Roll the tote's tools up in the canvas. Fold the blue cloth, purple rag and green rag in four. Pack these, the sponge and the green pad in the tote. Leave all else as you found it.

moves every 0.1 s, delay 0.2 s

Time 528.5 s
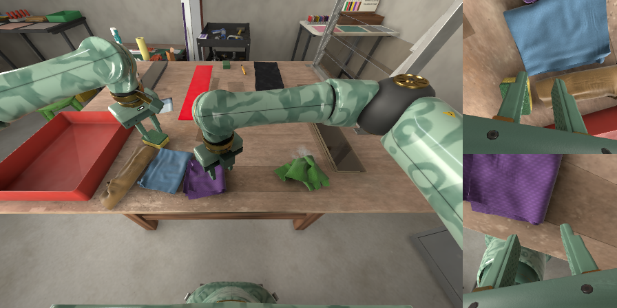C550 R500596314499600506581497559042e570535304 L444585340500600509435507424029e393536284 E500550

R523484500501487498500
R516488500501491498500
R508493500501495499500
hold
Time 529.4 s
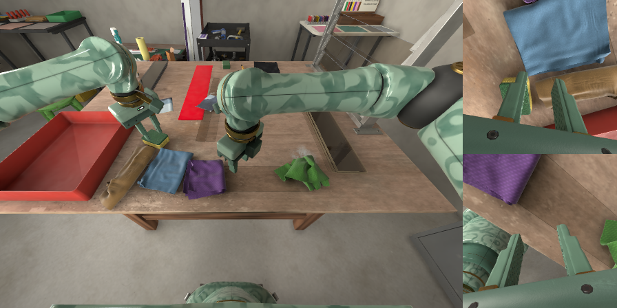C550 R511587314500600509565493576039e583530302 L444585340500600509435507424029e393536284 E500550

B500459500
B499449499
B499443499
B500441500
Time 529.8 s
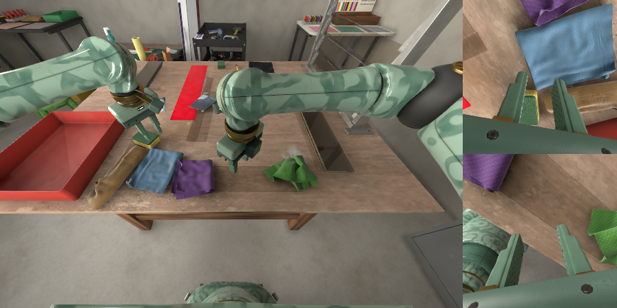C550 R511587314500600509565493576039e583530302 L444585340500600509435507424029e393536284 E500550

B500444500
B499451500
B499462499
B500475499
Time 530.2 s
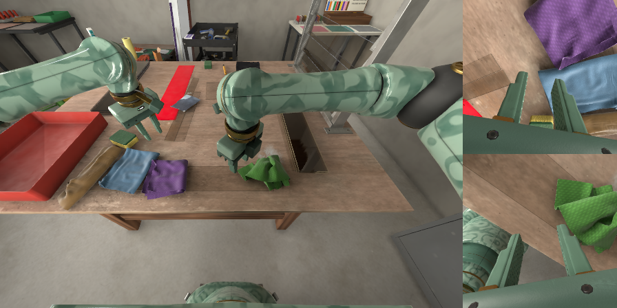C550 R511587314500600509565493576039e580530302 L444585340500600509435507424029e390536284 E500550

hold
hold
hold
hold
